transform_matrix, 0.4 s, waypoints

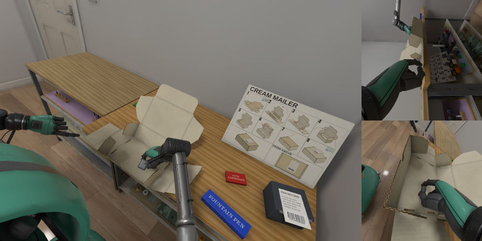R 425 -89 777, -3 -9 -100, 31 94 -9, 0, tips 33 78 94, 29 110 121, 6 40 64, -10 37 59, -22 37 55. L 348 346 770, 81 -3 -59, -17 95 -28, 0, tips 32 -78 95, 29 -110 121, 6 -40 64, -10 -37 58, -22 -38 55. Base. Camera 103 -330 1354, 70 36 -62, 55 -82 14
right matrix: -0.949 0.314 -0.025 0.425 0.315 0.945 -0.090 -0.089 -0.004 -0.094 -0.996 0.777; gripper: 0.000; thumb: 0.033 0.078 0.094; index: 0.029 0.110 0.121; middle: 0.006 0.040 0.064; ring: -0.010 0.037 0.059; little: -0.022 0.037 0.055
left matrix: -0.564 -0.168 0.808 0.348 -0.323 0.946 -0.028 0.346 -0.760 -0.277 -0.588 0.770; gripper: 0.000; thumb: 0.032 -0.078 0.095; index: 0.029 -0.110 0.121; middle: 0.006 -0.040 0.064; ring: -0.010 -0.037 0.058; little: -0.022 -0.038 0.055
base: 0.000 0.000 0.000

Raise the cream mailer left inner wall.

right matrix: -0.946 0.321 -0.049 0.425 0.324 0.931 -0.168 -0.095 -0.009 -0.175 -0.985 0.760; index: 0.024 0.097 0.125; middle: 0.006 0.041 0.064
left matrix: -0.598 -0.195 0.778 0.371 -0.351 0.936 -0.035 0.319 -0.721 -0.294 -0.628 0.745; index: 0.029 -0.111 0.122; ring: -0.010 -0.038 0.058
